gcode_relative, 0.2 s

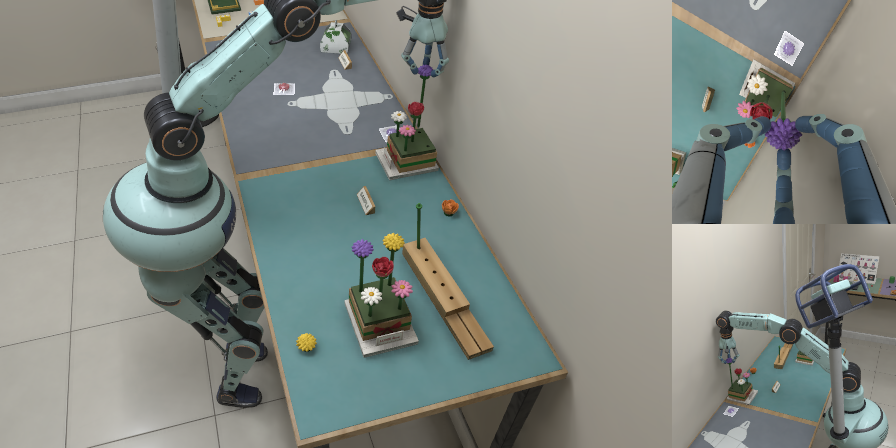R 580 247 1134, 2 1 -100, 96 27 2, 37, tips 0 -25 146, 22 11 145, -26 15 146. Base. Camera 366 -1094 1944, -1 69 -72, 100 1 -1

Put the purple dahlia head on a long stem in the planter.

G91 G1 X2.7 Y1.1 Z-7.9 A-0.3 B0.0 C0.0 S22.0
